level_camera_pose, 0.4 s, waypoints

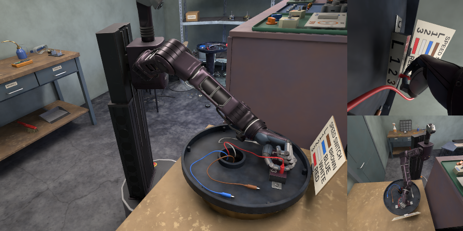R 251 462 462, -7 50 -86, 99 -7 -12, 0, tips 12 31 90, 15 48 92, 6 37 56, -8 35 49, -18 34 45. Base. Camera 575, -4 51 86, 100 7 0
R563615366493550414599493488000t500500500i500500500m500500500r500500500l500500500 B500500500

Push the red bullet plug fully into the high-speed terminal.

R563613370493550414599493488012t502492501i499509500m500499505r500499507l501499504
